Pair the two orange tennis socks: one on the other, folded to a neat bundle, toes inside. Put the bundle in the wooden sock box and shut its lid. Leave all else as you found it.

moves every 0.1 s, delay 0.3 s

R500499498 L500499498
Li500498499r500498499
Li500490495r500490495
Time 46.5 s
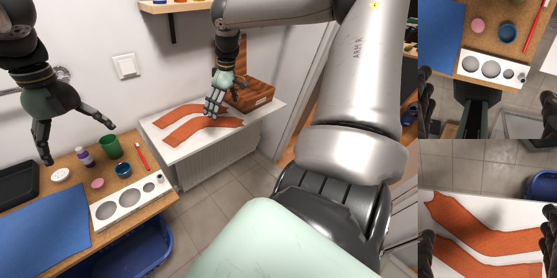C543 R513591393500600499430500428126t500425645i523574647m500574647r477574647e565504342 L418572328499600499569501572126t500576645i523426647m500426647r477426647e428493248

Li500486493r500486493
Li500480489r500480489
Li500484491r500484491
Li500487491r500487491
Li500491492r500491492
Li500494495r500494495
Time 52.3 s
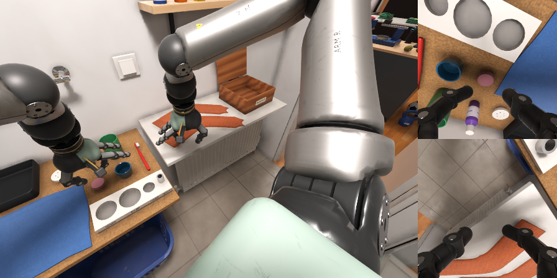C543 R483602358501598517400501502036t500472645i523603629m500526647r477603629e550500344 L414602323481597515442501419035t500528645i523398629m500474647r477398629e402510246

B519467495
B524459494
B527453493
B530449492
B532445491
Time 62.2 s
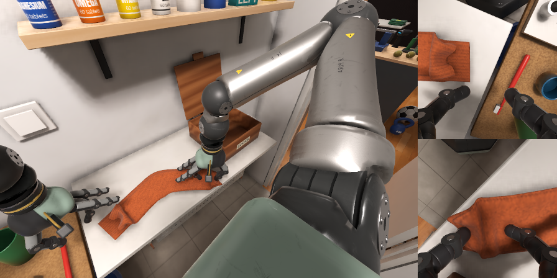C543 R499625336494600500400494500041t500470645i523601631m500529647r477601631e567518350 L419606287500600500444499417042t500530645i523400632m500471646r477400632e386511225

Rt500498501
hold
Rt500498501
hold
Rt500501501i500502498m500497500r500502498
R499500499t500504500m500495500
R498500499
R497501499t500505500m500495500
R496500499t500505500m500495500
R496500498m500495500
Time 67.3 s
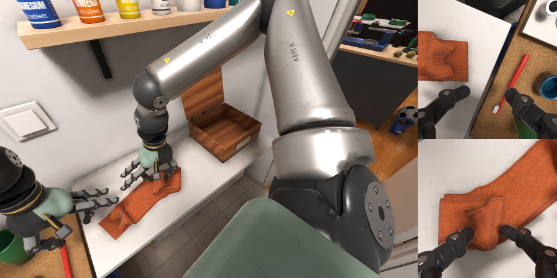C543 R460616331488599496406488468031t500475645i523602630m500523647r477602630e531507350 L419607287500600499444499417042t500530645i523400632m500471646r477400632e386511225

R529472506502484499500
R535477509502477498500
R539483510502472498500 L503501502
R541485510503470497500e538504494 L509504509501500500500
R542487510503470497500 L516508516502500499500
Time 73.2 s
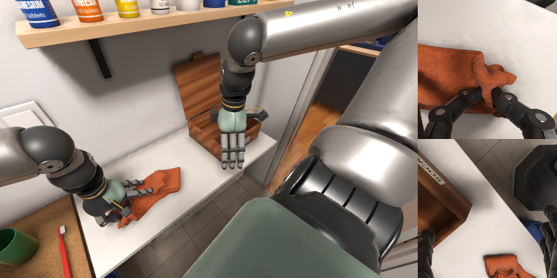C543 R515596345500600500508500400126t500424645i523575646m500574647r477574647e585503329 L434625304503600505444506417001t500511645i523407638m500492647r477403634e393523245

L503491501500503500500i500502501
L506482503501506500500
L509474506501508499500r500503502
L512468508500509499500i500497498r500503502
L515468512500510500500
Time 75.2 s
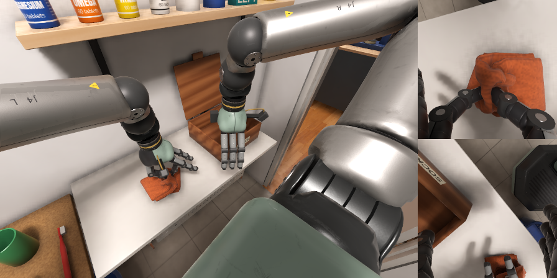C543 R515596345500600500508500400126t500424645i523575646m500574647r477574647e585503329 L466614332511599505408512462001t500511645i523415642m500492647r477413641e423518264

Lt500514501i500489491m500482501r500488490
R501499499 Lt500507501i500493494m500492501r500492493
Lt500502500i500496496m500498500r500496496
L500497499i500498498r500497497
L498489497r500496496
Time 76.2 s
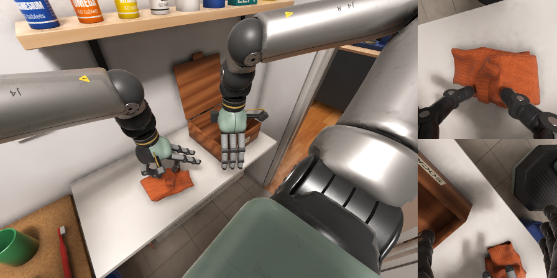C543 R515596345500600500508500400126t500424645i523575646m500574647r477574647e585504329 L463607329512599505408513462031t500525645i523397629m500476646r477401632e419514261

R490499496500497500500t500505500i500494500m500495500r500495500 L464493465499500502500t500511500m500489500e473489472
R480499494500495501500t500506502i500497501m500497501r500497501 L463495464499500502500t500512500m500488500e474489470
R470500491500493501500t500501500i500499500m500499500r500499500 L463496464498500502500t500513500m500488500r500496496e476492470
R462501488500490502500t500501500i500499500 L463496465498500502500t500513500m500488500e477494469
R457504486499489503500t500508502i500494501m500495501r500495501 L464495465499500502500t500513500m500488500e478494468
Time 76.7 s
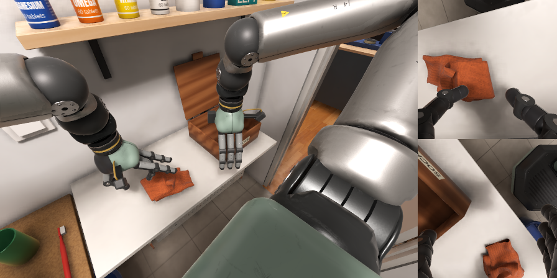C543 R510596344499600500512500401124t500428645i523570647m500570647r477570647e581501330 L445600312508600505408509462052t500535645i523397629m500466646r477401633e404506245

R456507486499489503500t500499500i500499500m500500499r500500499 L465496466499500502500t500513500m500488500e480494468
R459510488500489503500t500502500i500499500m500499500r500499500e459494513 L468496469499500502500t500513500m500488500r500496496
R463512489500490503500t500508502i500496501m500496501r500496501e464505517 L472496472499500502500t500511500m500490500
R473510491500492502500t500499499i500501500m500499500r500499500e474508515 L480497480m500494500
R482507494499495502500i500502499m500501499r500501499e483508512 L488498487499500501500
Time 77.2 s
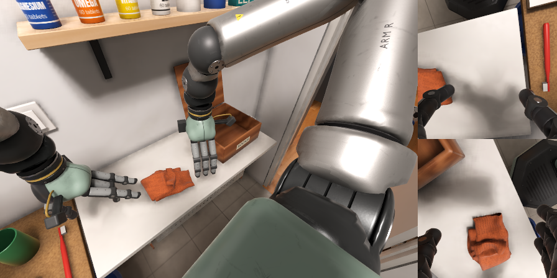C543 R488599338496600498531500405121t500430646i523568647m500569647r477569647e560494337 L426598294505600503408506462087t500553645i523397629m500448647r477402633e392503227

R491503496i500503499e492506508 L494499493r500496496
R498501498500499501500 L499499497
Rm500501500r500501500
R501499499
R499499499 Lr500496496
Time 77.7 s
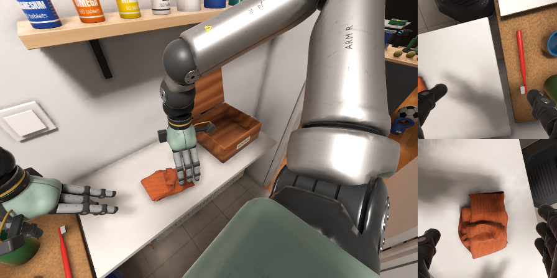C543 R479603335494600497539500408121t500430646i523569647m500569646r477569646e552497342 L419597288504600502408504461099t500559645i523397629m500442647r477402633e390503220

R491503497501500499500e485503505
R481508495501500498500e470507510
R472514494501500496500e456512513
R468518493502500496500e450517514 Lr500496496
R475522493e459520513
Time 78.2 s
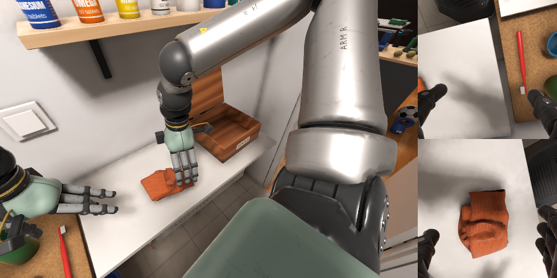C543 R475605335495600498539500408122t500430645i523569647m500569647r477569647e545499344 L419597288503600501408504461099t500560645i523397629m500442647r477402633e389502221

R485523495501499499500e472517510
R493525497
R498525498 Lr500496496
R500522499
R500518499
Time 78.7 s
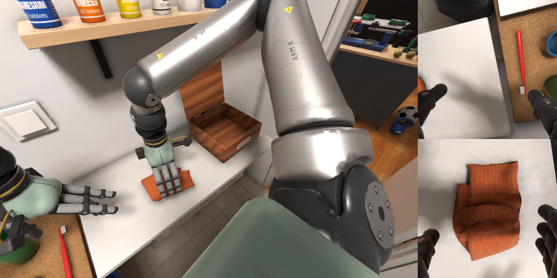C543 R464617332501600500540500408122t500430645i523569647m500569647r477569647e526507349 L420597288503600501408504461099t500560645i523397629m500442647r477403634e390502220

R500510499
R501503499 Lr500496497
hold
hold
Rt500503500i500497500m500496500r500496500 Lr500496496
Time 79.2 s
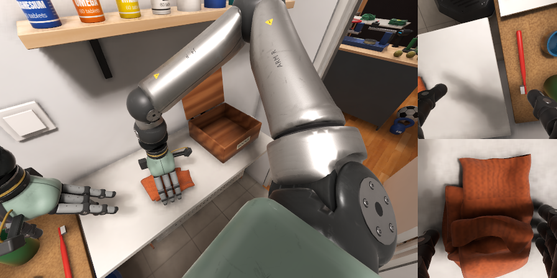C543 R464625332500600500540500408122t500430645i523569647m500569647r477569647e523511351 L420597288504600501408504461099t500560645i523397629m500442647r477403634e390502220

Rt500507500i500493500m500493500r500493500
Rt500510500i500490500m500490500r500490500 Lr500496497
R500499499t500510500i500489500m500489500r500489500
Rt500508499i500489500m500489500r500489500
Rt500506499i500489500m500489500r500489500 Lr500499499
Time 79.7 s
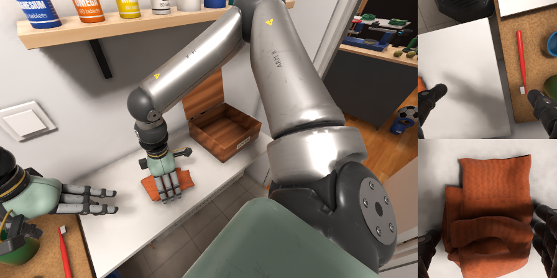C543 R464625332500600500540500408109t500435646i523562647m500562647r477562647e523511351 L420597288504600501408504461099t500560645i523397629m500442647r477401632e390502220

Rt500505499i500489500m500489500r500489500
Rt500506500i500489500m500488500r500488500
Rt500508500i500489500m500488500r500488500
Rt500509500i500488500m500488500r500488500
Rt500510500i500488500m500488500r500488500
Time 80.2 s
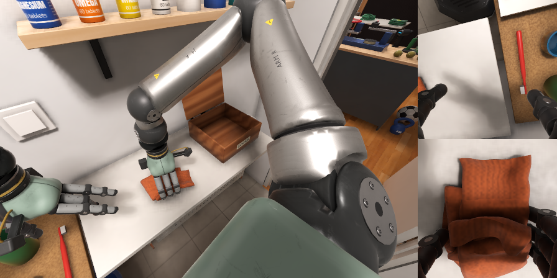C543 R464625332500600500540500408084t500445645i523546647m500546647r477546647e523511351 L420597288504600501408504461099t500560645i523397629m500442647r477398629e390502220

Rt500510500i500488500m500488500r500488500
Rt500510500i500488500m500488500r500488500
Rt500510500i500489500m500489500r500489500
Rt500511500i500494500m500495500r500495500
Rt500512500i500495500m500496500r500496500
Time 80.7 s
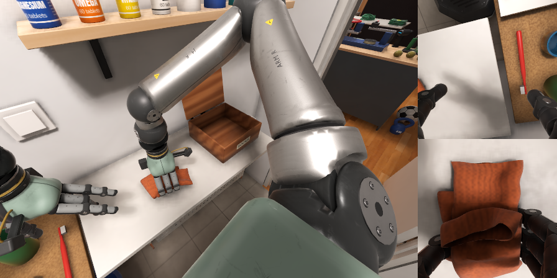C543 R464625332500600500540500408055t500456645i523530647m500529647r477530647e523511351 L420597288504600501408504461099t500560645i523397629m500442647r477398629e390502220

Rt500512500
Rt500512500
Rt500508498i500494499m500494499r500494499
Rt500515495i500488497m500489497r500488497
Rt500518493i500485496m500486496r500486496
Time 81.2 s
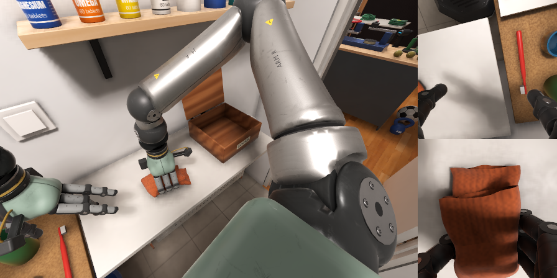C543 R464625332500600500540500408035t500470646i523523647m500522647r477523647e523511351 L420597288504600501408504461099t500560645i523397629m500442647r477398629e390502220

Rt500513496i500490498m500491498r500490498
Rt500505499i500495499r500496500
Rt500500501i500499501m500497501
Rt500499502m500498501r500499501
Rt500498501
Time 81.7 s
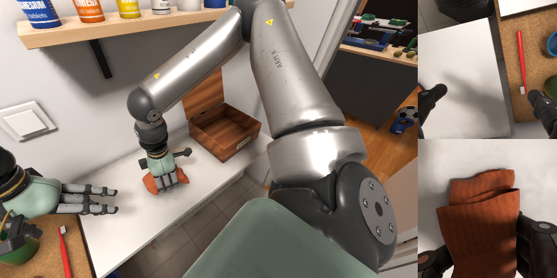C543 R464625332500600500540500408015t500480643i523512646m500513646r477512645e523511351 L420597288504600501408504461099t500560645i523397629m500442647r477398629e390502220

Rr500499501
Rt500499500i500499500
R500494499m500499500
R500484499t500499500r500500499
R501474500r500501500
R503467501t500500501
R505464503e518491497
R507463506500499500500e522499501
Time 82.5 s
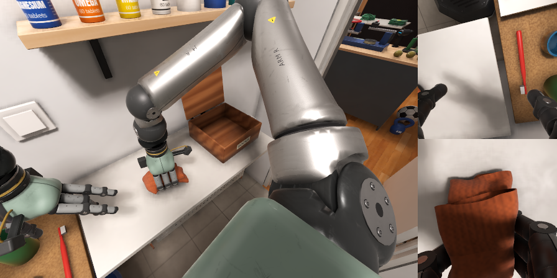C543 R464621332500600500540500408019t500477644i523512646m500513646r477512646e526508350 L420597288504600501408504461099t500560645i523397629m500442647r477398629e390502220

R511464511501498500500t500501500e524497499
R514466516501496500500r500499500
R515472515501496500500
R512479512501497500500e517491493
R507487507e509492494
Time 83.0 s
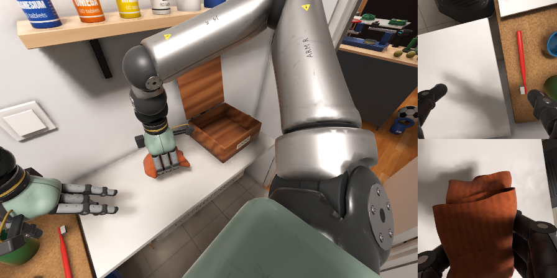C543 R468601337499600501542501409019t500476645i523512646m500513646r477513647e539504348 L420597288504600501408504461099t500560645i523397629m500442647r477398629e390502220

R503495503
hold
hold
hold
hold
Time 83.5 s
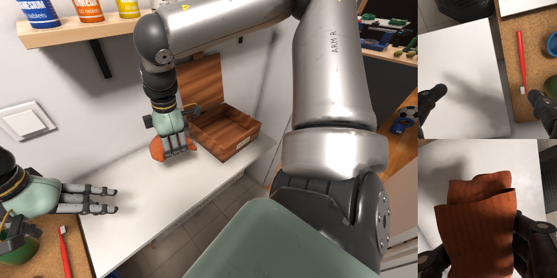C543 R472594342499600501546502411019t500476645i523512646m500513646r477513647e545501346 L419597288504600501408504461099t500560645i523397629m500442647r477398629e390502220

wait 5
R508498506501499501500
R516497516502498502500
R525497526503497502500
R531497532504496502500e534505496
R535497536504495502500e537502491
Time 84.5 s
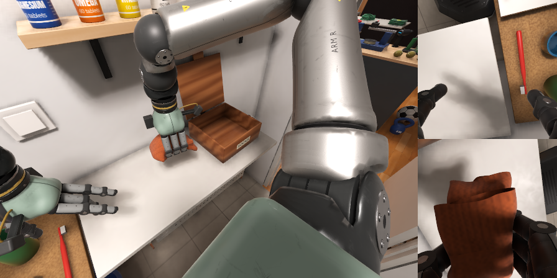C543 R474594344498600502546503411019t500476645i523512646m500513646r477513647e550502346 L420597288504600501408504461099t500560645i523397629m500442647r477398629e390502220

R537496538504495502500e537502488
R537496538504496502500e534502487
R537496539505496503500e533507489
R538497540505495503500e530507488
R537501539504496502500e524509491
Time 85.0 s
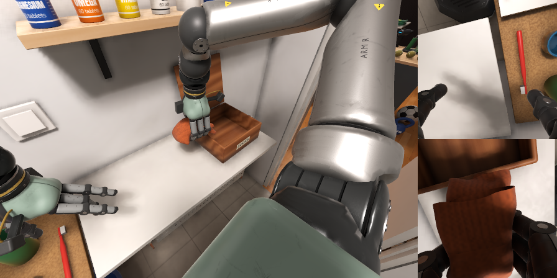C543 R492593363493599508553510416019t500476645i523512646m500513646r477513647e570505341 L419597288504600501408504461099t500560645i523397629m500442647r477398629e390502220

R532511537503497500500
R526524533501498498500
R519534527499499497500
R513538521498500497500
R507534512497500497500
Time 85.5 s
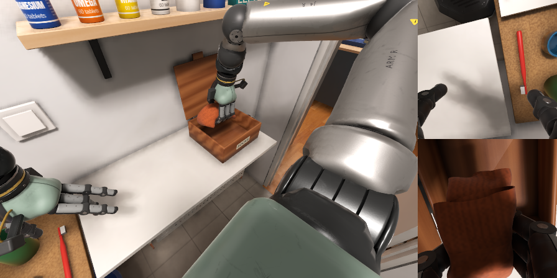C543 R510596385488599512559517421019t500476645i523512646m500513646r477513647e581512339 L419597288503600501408504461099t500560645i523397629m500442647r477398629e389503220

R503528505498500497500
R501524501498500497500
R500520499498500498500t500500499i500501500m500500501r500501500
R500512499t500490502i500513503m500513503r500513503
Rt500471503i500532504m500533504r500532504
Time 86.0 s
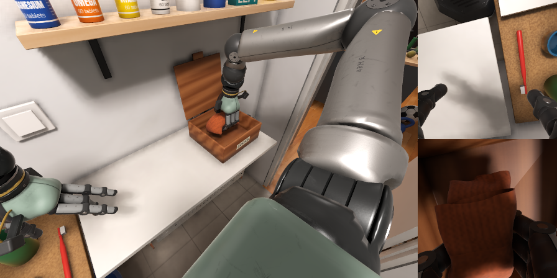C543 R516615393494600507560509421019t500476645i523512646m500513646r477513647e574516345 L419597288503600501408504461099t500560645i523397629m500442647r477398629e389502220

Rt500461501i500546501m500547500r500546500
Rt500464499i500541499m500540498r500539498
Rt500476497i500529496m500528496r500528496
Rt500486497i500515497m500515497r500515497
Rt500492498i500507498m500507498
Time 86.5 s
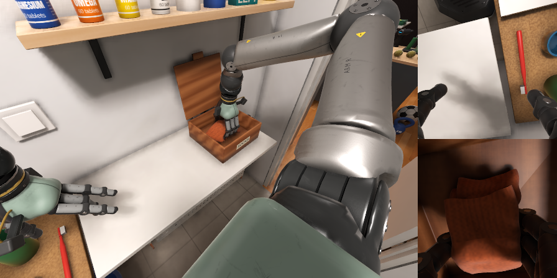C543 R516619393495600505560507421080t500449648i523546650m500547651r477547650e573517346 L419597288503600501408504461099t500560645i523397629m500442647r477398629e389502220

hold
hold
Rt500499500
hold
hold
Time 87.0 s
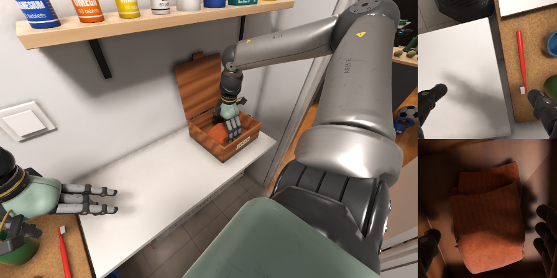C543 R516619393495600505560507421119t500431645i523567647m500567647r477567647e573517346 L419597288503600501408504461099t500560645i523397629m500442647r477398629e389502220

hold
R504491494501498500500t500497500i500504500m500504500r500504500
R509484488502495501500t500494500i500506500m500506500r500506500
R511484486503494501500i500506500r500506500
R510489487502496500500t500497500r500503500
R509493489501498500500
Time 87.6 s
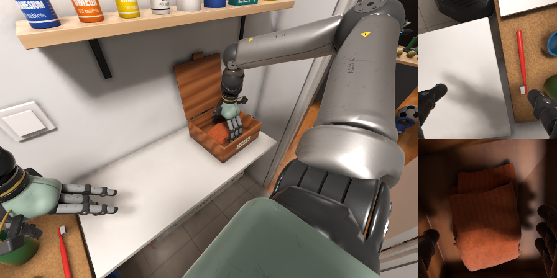C543 R517616391494600506563509423126t500427645i523571647m500571646r477571647e577517344 L419597288504600501408504461099t500560645i523397629m500442647r477398629e390502220

R508495491
R504488495501501501500m500502500
R500477499503502503500
R497467501506502506500
R495460501508502508500t500502500i500499500m500498500r500499500
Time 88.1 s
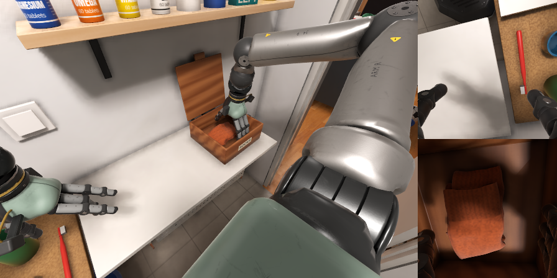C543 R521612387492599509566512426126t500424645i523573647m500573647r477573647e585518339 L419597288504600501408504461099t500560645i523397629m500442647r477398629e389502220

R495462498511501509500t500506500i500495500m500494500r500495500e522496477
R496465495514499511500t500509500i500492500m500491500r500492500e524490468
R496468493514498512500t500510500i500490500m500490500r500490500e524485462
R493463494517499515500t500509499i500490499m500490499r500489499e524487456
R489456497521499518500t500508499i500490499m500490499r500489499e528500456
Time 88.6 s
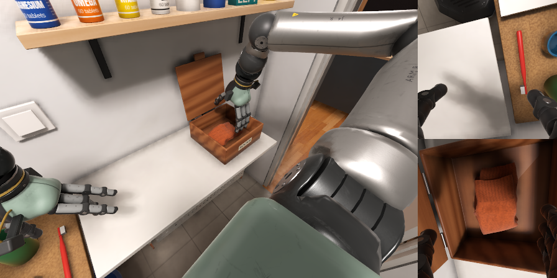C543 R518593387477594527561535429122t500429646i523569647m500569647r477569647e596515327 L419597288504600501408504461099t500560645i523397629m500442647r477398629e389502220

R482456504519498516500t500507499i500490499m500490499r500489499
R475461513513499511500t500506500i500490500m500489500r500490500
R469465520510500509500t500507500i500489500m500489500r500489500
R467468524509500509500t500507499i500488500m500488500r500489500
R470471522509500508500t500509499i500488500m500488500r500488500
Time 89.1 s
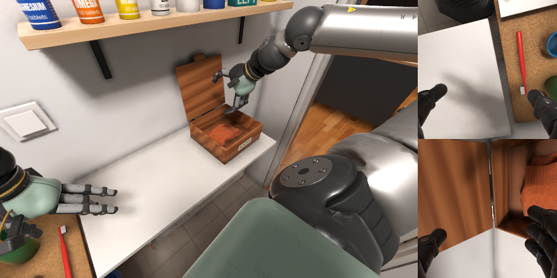C543 R509571390454571553548570447094t500441645i523553646m500553646r477552646e606515313 L419597289503600502408504461099t500560645i523397629m500442647r477398629e389503221

R474473518509500507500t500509500i500488500m500489500r500489500
R480478514507500506500t500509500i500495500m500495500r500495500
R485484510505500504500t500510500i500495500m500496500r500496500
R492491505503500502500t500510500
R497496501t500501500i500499500m500499500r500499500
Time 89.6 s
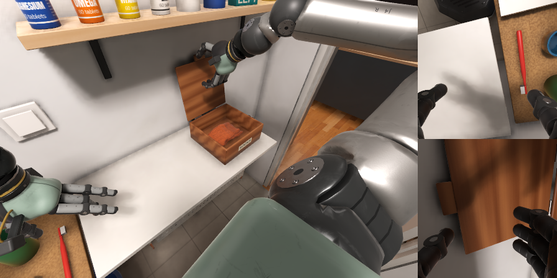C543 R494556402445556562537583458069t500451645i523537646m500537646r477537646e601519324 L419597288503600501408504461099t500560645i523397629m500442647r477398629e389503220

Rt500506500i500495500m500495500r500495500
Rt500502500i500499500m500499500r500499500
Rt500505500
Rt500505500i500499500m500498500r500499500
R500499498t500512498i500495499m500494499r500494499
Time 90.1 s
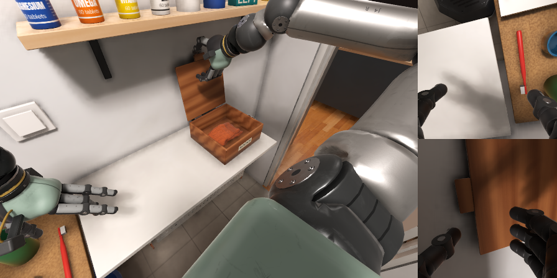C543 R492554404444553564536585460057t500460645i523534647m500534646r477534646e600519325 L419597288503600501408504461099t500560645i523397629m500442647r477398629e389503220

R500499497t500502500i500501500m500501500r500501500
Rm500502500
hold
hold
hold
R495502503
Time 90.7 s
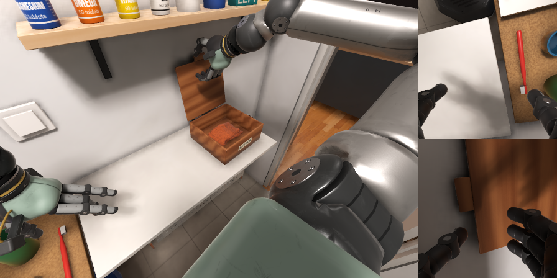C543 R492554403444553563536585460052t500465645i523534646m500534646r477534646e600519325 L419597288503600501408504461099t500560645i523397629m500442647r477398629e389503220

R490506508
R488509511499499500500
R489510510
R492509506
R496509503500500500500
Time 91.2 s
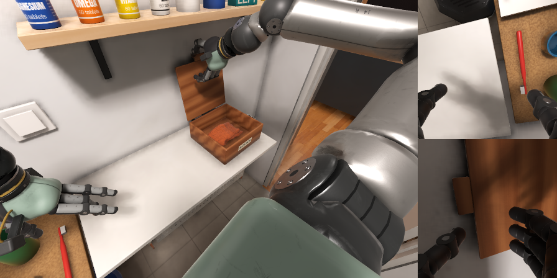C543 R488557407444554563536584460053t500464645i523535646m500534646r477535646e597520330 L419597288503600501408504461099t500560645i523397629m500442647r477398629e389503221

R498509500
R500509498
R505505492
R511502487
R514500484t500504500
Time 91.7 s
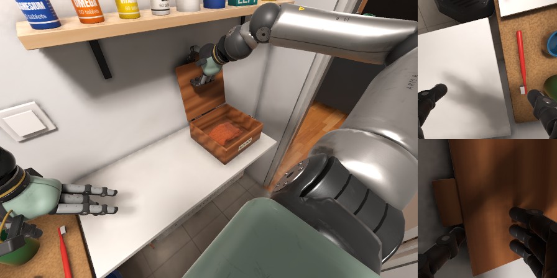C543 R486562409443554562536584460055t500462645i523535646m500534646r477535646e595523333 L419597288503600501408504461099t500560645i523397629m500442647r477398629e389503220

R515499482499500499500t500506499
R517499480498500498500t500507499
R518501479498500498500t500508499
R519502478498500498500t500509499
R520503476497500498500t500509499
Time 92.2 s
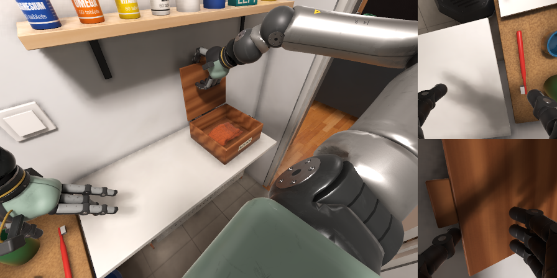C543 R493562402444554562536584460058t500459645i523535646m500534646r477535646e601520324 L419597288504600501408504461099t500560645i523397629m500442647r477398629e389503221

R521502477497500498500t500507500
R519499478498500498500t500500501
R516494481499500498500t500497501
R512490485499500498500
R507493491
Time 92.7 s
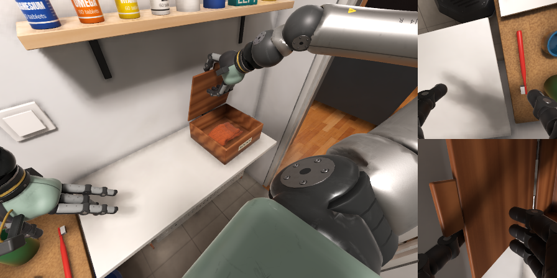C543 R503563390445558560539581456050t500467644i523535646m500534646r477535646e608517310 L419597288504600501408504461099t500560645i523397629m500442647r477398629e389503220

hold
hold
hold
hold
R504503495497500497500t500497500i500503500m500503500r500503500
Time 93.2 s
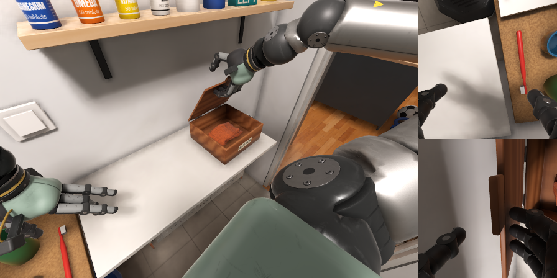C543 R506560387446560560540580456053t500464645i523535646m500535646r477535646e610515305 L419597288503600501408504461099t500560645i523397629m500442647r477398629e389503221

R510510491493500494500t500498500i500502500m500502500r500501500
R515516489490500492500t500495500i500505500m500505500r500505500
R520522489488500490500t500498500i500501500m500501500r500501500
R524528491487500488500t500495500i500504500m500504500r500504500
R525531492487500488500t500498500i500501500m500501500r500501500
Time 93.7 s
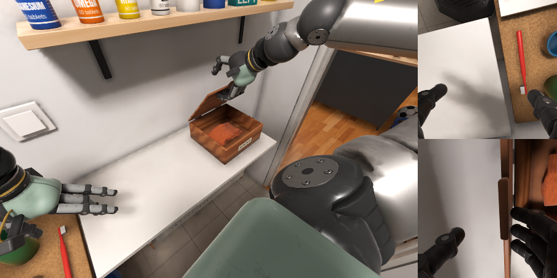C543 R510565384451569554546573449058t500462645i523537646m500537646r477537646e609512304 L419597288503600501408504461099t500560645i523397629m500442647r477398629e389503221

R524534493488500489500t500495500i500504500m500504500r500504500
R521533494490500490500t500493500i500507500m500507500r500507500e490492509
R519533492492500492500t500490500i500510500m500510500r500510500e492495508
R515531491494500494500t500499500i500501500m500501500r500501500
R511528490t500498500i500501500m500501500r500501500
